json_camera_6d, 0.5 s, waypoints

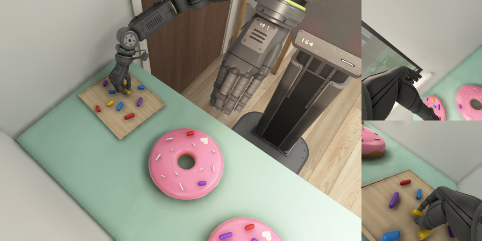R -211 -114 1046, 15 58 80, -61 69 -39, 3, tips 12 27 104, 14 48 105, 5 37 58, -8 34 52, -17 33 47. L 87 -61 447, 0 49 87, 63 -67 38, 81, tips 13 10 103, 18 -89 104, 3 -90 105, -11 -90 102, -24 -88 86. Base. Camera 1683, 1 -49 -87
{"right": {"position": [-0.211, -0.114, 1.046], "rotation": [0.779, 0.430, -0.456, -0.609, 0.689, -0.392], "gripper": 0.003, "thumb": [0.012, 0.027, 0.104], "index": [0.014, 0.048, 0.105], "middle": [0.005, 0.037, 0.058], "ring": [-0.008, 0.034, 0.052], "little": [-0.017, 0.033, 0.047]}, "left": {"position": [0.087, -0.061, 0.447], "rotation": [-0.774, -0.554, 0.308, 0.634, -0.673, 0.381], "gripper": 0.081, "thumb": [0.013, 0.010, 0.103], "index": [0.018, -0.089, 0.104], "middle": [0.003, -0.090, 0.105], "ring": [-0.011, -0.090, 0.102], "little": [-0.024, -0.088, 0.086]}, "base": [0.000, 0.000, 0.000]}

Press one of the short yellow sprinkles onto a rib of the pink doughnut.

{"right": {"position": [-0.148, -0.104, 0.960], "rotation": [0.780, 0.428, -0.456, -0.608, 0.690, -0.392], "gripper": 0.000, "thumb": [0.013, 0.038, 0.100], "index": [0.015, 0.038, 0.101], "middle": [0.005, 0.037, 0.056], "ring": [-0.008, 0.034, 0.049], "little": [-0.017, 0.033, 0.045]}, "left": {"position": [0.088, -0.061, 0.447], "rotation": [-0.774, -0.554, 0.308, 0.634, -0.673, 0.381], "gripper": 0.081, "thumb": [0.013, 0.010, 0.103], "index": [0.018, -0.089, 0.104], "middle": [0.003, -0.090, 0.105], "ring": [-0.011, -0.090, 0.102], "little": [-0.024, -0.088, 0.086]}, "base": [0.000, 0.000, 0.000]}
